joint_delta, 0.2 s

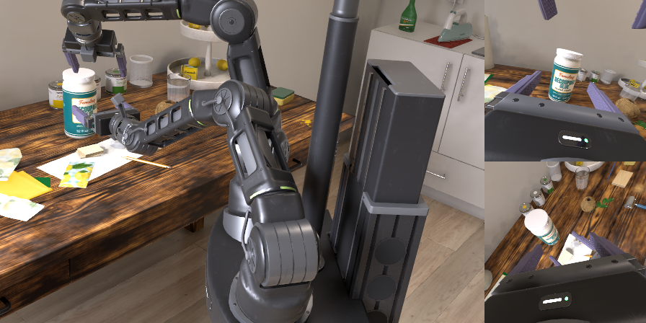R joints -61 20 -73 88 -42 81 91, 462 -449 1008, -6 -64 -76, -100 9 0, 110. L joints -80 73 -33 82 0 -38 23, 475 -482 889, 53 -85 -5, -85 -53 0, 110. Torso joints 374. Camera 243 1027 1507, -10 -89 -45, -99 7 9

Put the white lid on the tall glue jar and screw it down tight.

done
